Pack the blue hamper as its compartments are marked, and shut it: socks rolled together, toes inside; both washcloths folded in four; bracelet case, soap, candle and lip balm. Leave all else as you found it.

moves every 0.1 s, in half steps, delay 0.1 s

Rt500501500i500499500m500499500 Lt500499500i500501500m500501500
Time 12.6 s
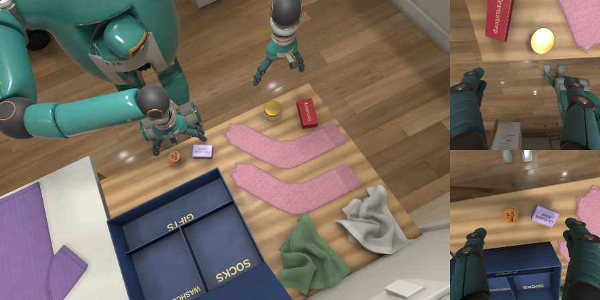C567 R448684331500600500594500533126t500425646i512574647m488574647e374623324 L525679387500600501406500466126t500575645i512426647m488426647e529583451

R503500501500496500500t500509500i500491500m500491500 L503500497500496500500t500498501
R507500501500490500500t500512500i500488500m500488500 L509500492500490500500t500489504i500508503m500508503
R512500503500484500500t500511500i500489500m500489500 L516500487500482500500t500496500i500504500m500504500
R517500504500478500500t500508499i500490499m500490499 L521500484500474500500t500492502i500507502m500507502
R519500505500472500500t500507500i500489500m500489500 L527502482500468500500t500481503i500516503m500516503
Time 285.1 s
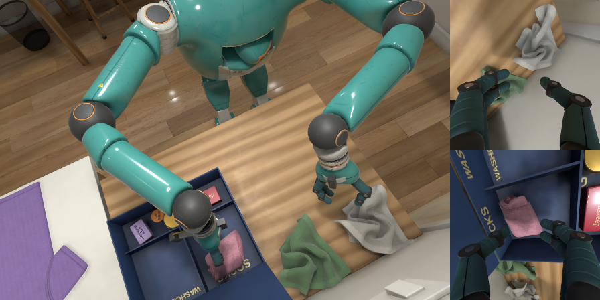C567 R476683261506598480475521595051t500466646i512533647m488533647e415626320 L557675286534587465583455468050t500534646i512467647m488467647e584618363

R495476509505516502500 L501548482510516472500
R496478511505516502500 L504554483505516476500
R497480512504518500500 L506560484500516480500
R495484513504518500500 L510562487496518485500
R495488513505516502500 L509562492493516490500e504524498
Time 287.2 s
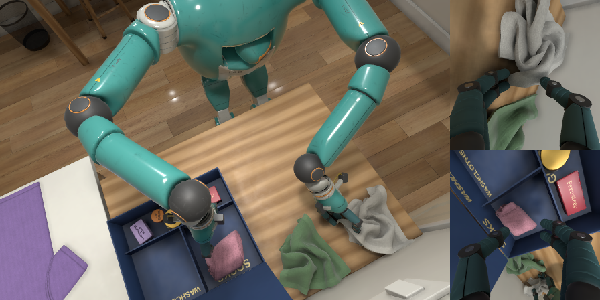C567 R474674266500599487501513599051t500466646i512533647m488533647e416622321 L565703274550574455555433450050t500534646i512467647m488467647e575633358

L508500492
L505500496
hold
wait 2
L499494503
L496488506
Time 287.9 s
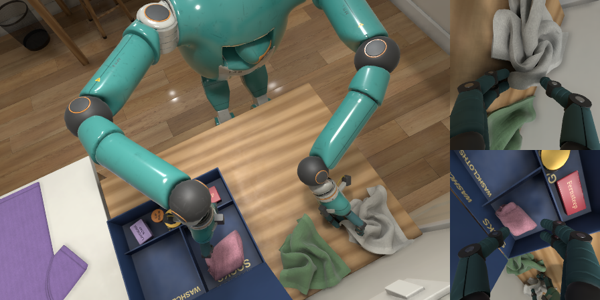C567 R474674266500599487501513599051t500466646i512533647m488533647e416622321 L567703273550574455555433450050t500534646i512467647m488467647e575634358

L494484507
L494484507
L497484503
L500484500
L505490496
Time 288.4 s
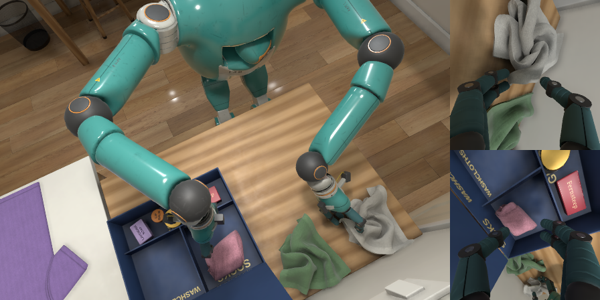C567 R474674266500599487501513599051t500466646i512533647m488533647e416622321 L566699275550574455555433450050t500534646i512467647m488467647e577631359

L508496492
L509500492
L508502492
L505502496
hold
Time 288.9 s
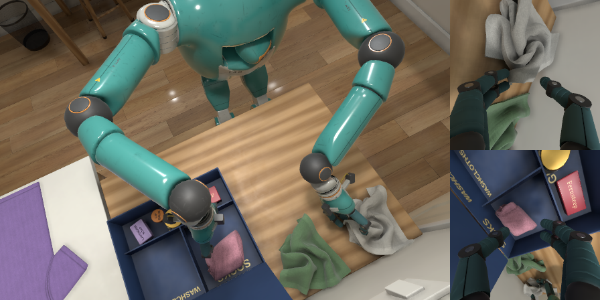C567 R474674266500599487501513599051t500466646i512533647m488533647e416622321 L568698273550574455555433450050t500534646i512467647m488467647e577631359

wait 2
L501502502t500495500i500505500m500505500
L502504504
L502506504t500495500i500505500m500505500
Lt500495500i500505500m500505500
L500504500t500495500i500505500m500505500
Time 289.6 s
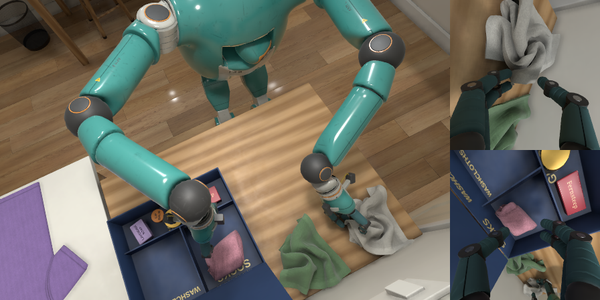C567 R474674266500599487501513599051t500466646i512533647m488533647e416622321 L568699273550574455555433450041t500529646i512471647m488471647e577631359

L501504502t500495500i500505500m500505500
L499504503t500495500i500505500m500505500
L501504502t500495500i500505500m500505500
L501504502t500495500i500505500m500505500
L499504503t500495500i500505500m500505500
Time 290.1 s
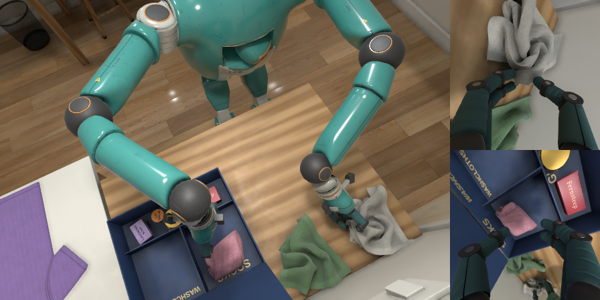C567 R474674266500599487501513599051t500466646i512533647m488533647e416622321 L568700274550574455555433450026t500522646i512478647m488479647e577632359

L499504503t500495500i500505500m500505500
L497504503t500495500i500505500m500505500
L496504502t500495500i500505500m500505500
L496504502t500495500i500506500m500505500
L497504503t500495500i500506500m500505500
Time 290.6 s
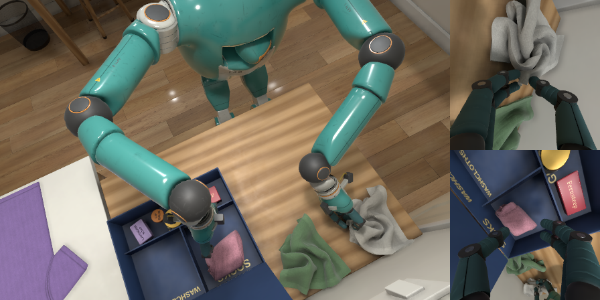C567 R474674266500599487501513599051t500466646i512533647m488533647e416622321 L567701274550574455555433450012t500514646i512485647m488486647e577632359

L497504503t500495500i500506500m500505500
Lt500495500i500506500m500505500
Lt500494500i500506500m500506500
Lt500493499i500507499m500506499
Lt500498499i500509499m500507499
Li500505498m500508499
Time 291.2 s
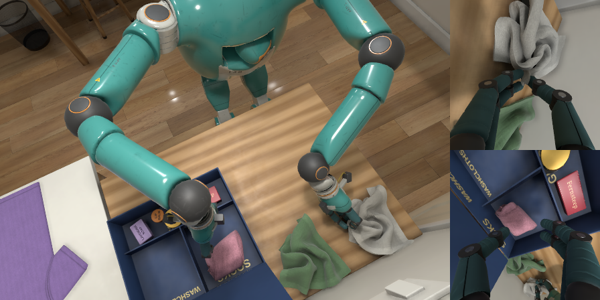C567 R474674266500599487501513599051t500466646i512533647m488533647e416622321 L567702275550574455555433450003t500510647i512490649m488491648e577633359

Lm500508499
Lt500493497i500507497m500504498
Lt500489495i500510496m500506496
Lt500485494i500513495m500509495
Lt500484493i500513494m500510495
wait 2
R498494505502506499500 L499492503
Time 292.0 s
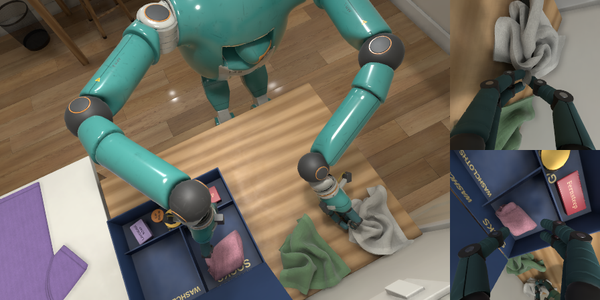C567 R474674266500599487501513599051t500466646i512533647m488533647e416622321 L567702275550574455555433450001t500511647i512493648m488493647e577633359

R496486511504514500500e497488503 L500482504501502502500
R495478518506522499500e495484504 L501468506501504502500
R493474525509528496500 L503460507503504501500
R492474527511532495500 L502460510503504501500
R491472525510532498500 L500460511501504502500
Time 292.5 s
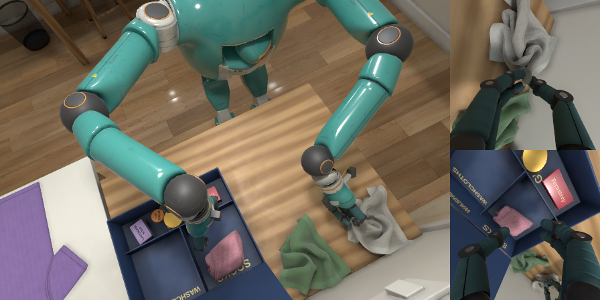C567 R472669271500600492519507598051t500466646i512533647m488533647e415619321 L567694276548575455554434448001t500511647i512493648m488493647e580628360

R493474525510530498500 L501458513501504502500
R496476526511530495500 L501458513503504501500
R494478527511532495500 L501460513503504501500
R493480525510532498500 L499460513503504501500
R496484526510532498500e491486508 L500460515503506501500
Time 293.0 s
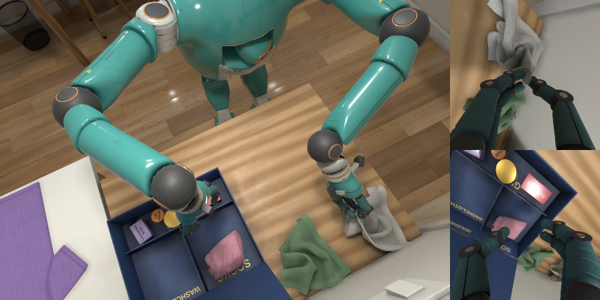C567 R470662278503600501548497588051t500466646i512533647m488533647e412617323 L567683280545576454553435445001t500511647i512493648m488493647e585621363

R496490526512530497500 L501460517503506501500e518470516
R496492526510530498500 L502460519501506502500e515466515
R498492525511532500500 L499458518501504502500
R498498525512532502500 L500466520503504503500
R500498524512530502500 L500464520503506503500
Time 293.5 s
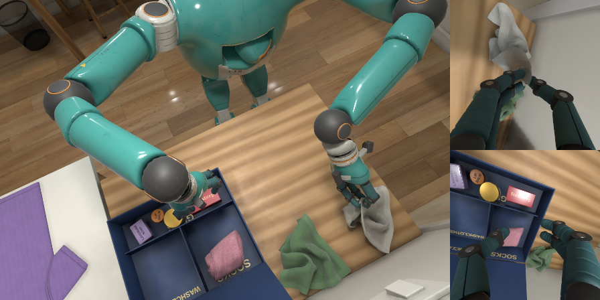C567 R470660285506599510572489569051t500466646i512533647m488533647e409614325 L567672285542578453551437441001t500511647i512493648m488493647e590613368

R502494525512530502500 L498462520503506501500
R503496527512532502500 L499464522503506501500
R506496528512532502500 L499464522503506501500
R506496528512530502500 L499464522501504502500
R506496528512530502500 L498466525503504501500
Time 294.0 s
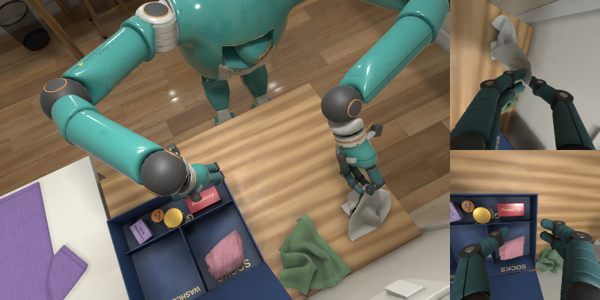C567 R471659293509598518589484543051t500466646i512533647m488533647e407613326 L566662291538579452548439437001t500511647i512493648m488493647e594607373

R507498527512532502500 L498464525503506501500
R507498527512530502500 L497464523503506501500
R509498527512530502500 L497466523503506501500
R509498527511532500500 L497466523501506502500
R510498528511532500500 L496466526503506501500
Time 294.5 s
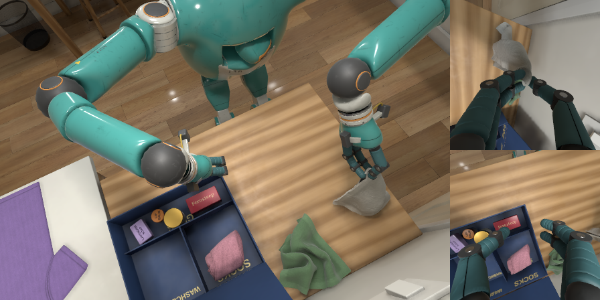C567 R473658301514596525598483513051t500466646i512533647m488533647e405613328 L566652297534581451546441434001t500511647i512493648m488493647e598602378

R510498528512530502500 L496466526503504501500
R511500526512530502500 L493466525503504503500
R511500526512530502500 L496468526505504502500e504478520
R509500527512532502500e489496509 L494468527505504502500
R509498527512532502500e488490512 L494466527503504503500
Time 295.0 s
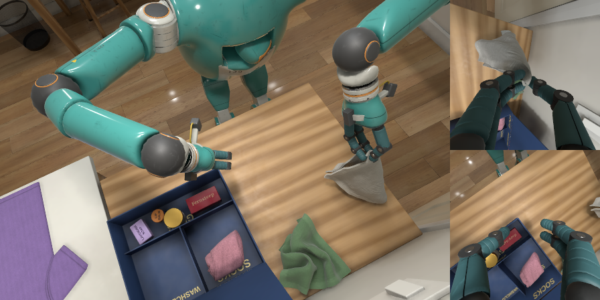C567 R476658308521593530597484482051t500466646i512533647m488533647e401613329 L564643305530583453544444430001t500511647i512492648m488493647e601597383

R511498526511530500500 L494466527503504501500
R510500524511530495500 L495468528504504500500
R508504525513528490500 L492468527505504502500
R508504525512528488500 L492470527503504503500
R511504526512528488500 L493470529503506503500
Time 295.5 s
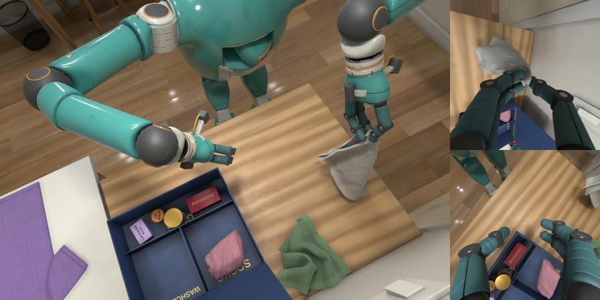C567 R479658315534588532587484453051t500466646i512533647m488533647e396613333 L562634312527585454542447426001t500511646i512492648m488493647e602593388

R511504526512528488500 L493470529
R513506525512528488500 L493470529504504500500
R510508524512530488500 L489470531505504502500
R510508524512530488500 L491472530505504502500
R513508525512528488500 L491474530503506503500
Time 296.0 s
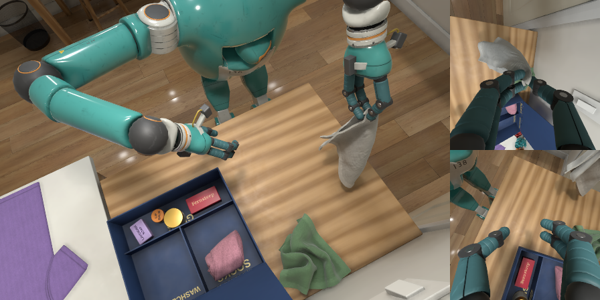C567 R483659322552580530568482429051t500466646i512533647m488533647e388614340 L560626321523587456540450423001t500511646i512492648m488493647e603590392

R514510527512528488500 L490474533503506503500
R514510527512528488500 L490476533505504502500e499482518
R513512525512528488500 L487476532505504502500
R515512524512528488500 L487476532505504502500
R517514523512528488500 L488478533505504502500
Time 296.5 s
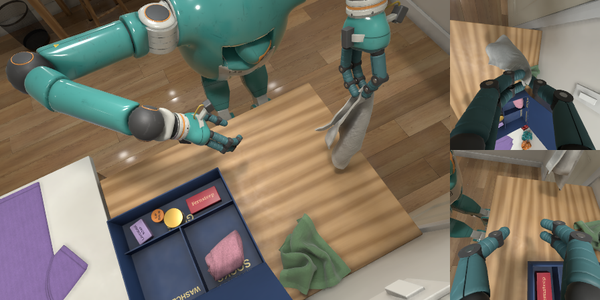C567 R487662329567570522545485412051t500466646i512533647m488533647e381615347 L557619330519589458537454419001t500511646i512492648m488493647e604586397

R517514523512528488500 L488478533505504502500
R515514524512530488500 L489480535505506502500
R516514526510530489500 L487480536505506502500
R517514523510526489500 L486482534507504501500
R512510517508518492500 L490486528505504502500
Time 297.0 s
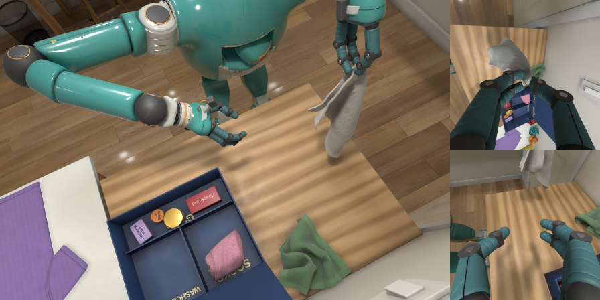C567 R492666336579561509517492402051t500466646i512533647m488533647e377615353 L553613339516591462534459416001t500511646i512492648m488493647e604583400

R506504508505510496500 L492488521
L493490520503502501500
L494492516504502500500
L497496508
hold
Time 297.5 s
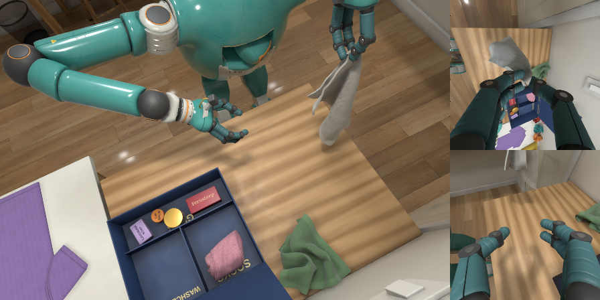C567 R494666337581558506511495401051t500466646i512533647m488533647e376616353 L551611345514592464532462414001t500511646i512492648m488493647e604582402

hold
hold
hold
hold
hold
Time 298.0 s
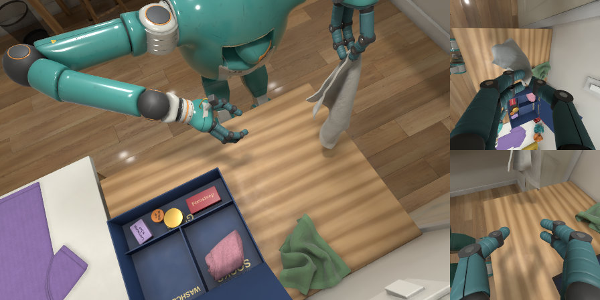C567 R494666337581558506511495401051t500466646i512533647m488533647e376616353 L551611345514592464532462413001t500511646i512492648m488493647e603582402

hold
hold
hold
hold
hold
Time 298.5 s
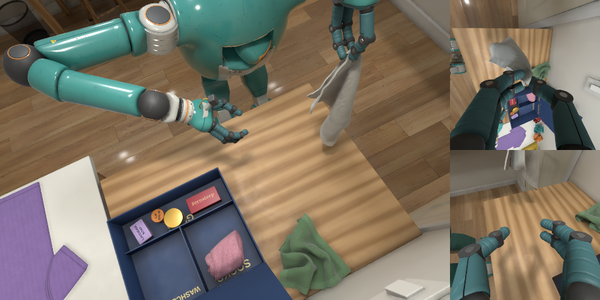C567 R494666337581558506511495401051t500466646i512533647m488533647e376616353 L551611345514592464532462413001t500511646i512492648m488493647e603582402

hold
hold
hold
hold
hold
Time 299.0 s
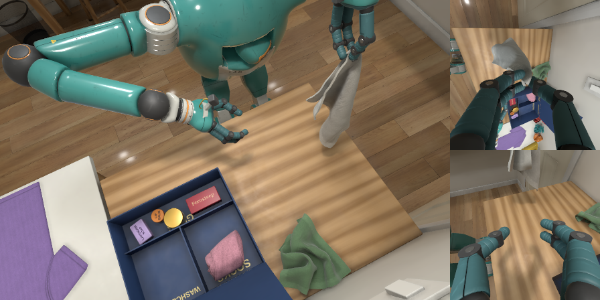C567 R494666337581558506511495401051t500466646i512533647m488533647e376616353 L551611345514592464532462413001t500511646i512492648m488493647e603582402

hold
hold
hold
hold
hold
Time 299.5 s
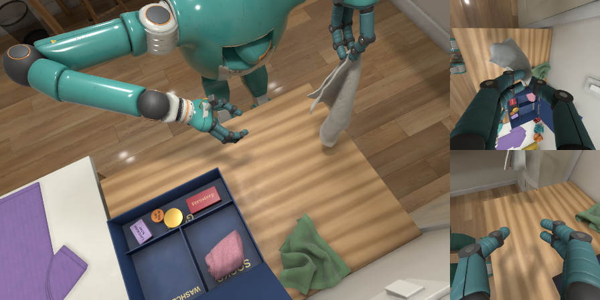C567 R494666337581558506511495401051t500466646i512533647m488533647e376616353 L551611345514592464532462413001t500511646i512492648m488493647e603582402

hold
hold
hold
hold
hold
